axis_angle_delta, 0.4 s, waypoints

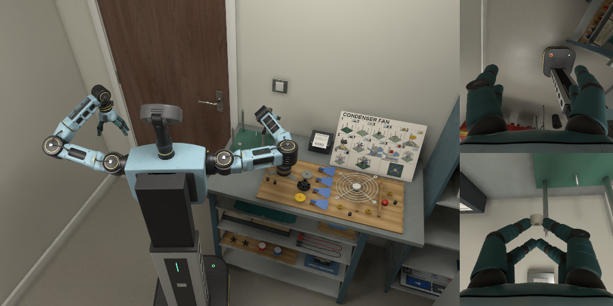R 551 -481 190, 64 -27 -71, 38 92 -1, 14, tips 19 -14 130, 19 16 130, -19 6 127, -19 -6 127. L 339 321 314, 0 0 -100, 0 -100 0, 112, tips 19 66 131, 19 -66 131, -19 -66 131, -19 66 131. Base. Camera -1043 -315 1457, 73 3 -69, 1 -100 -4

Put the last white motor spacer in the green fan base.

right position: 8.6 7.0 -4.5; rotation: 0.08 -0.09 0.99 4.9; gripper: 0.0; thumb: 0.0 0.8 -0.3; index: 0.0 -1.5 -0.6; middle: 0.0 -0.5 -0.3; ring: 0.0 0.6 -0.3
left rotation: -0.94 -0.15 -0.30 0.1; ring: 0.0 0.0 0.0
base: 0.0 0.0 0.0
